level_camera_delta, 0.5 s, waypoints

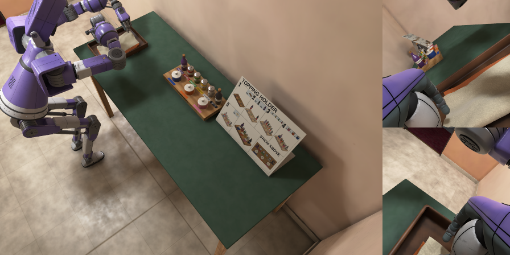R -610 1309 1447, 8 99 -9, -60 12 79, 12, tips 15 27 125, 15 66 125, 6 44 74, -10 40 66. L -445 1306 1563, 15 97 -18, -59 23 77, 12, tips 15 -28 124, 15 -66 125, 7 -43 74, -10 -40 66. Base. Camera 1367, -1 85 52, 100 1 0

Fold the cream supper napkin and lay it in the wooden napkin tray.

R508499492503500502494t500505500i500496500m500500500r500500499 L502500491504501504496t500496500i500504500m500500499r500500500
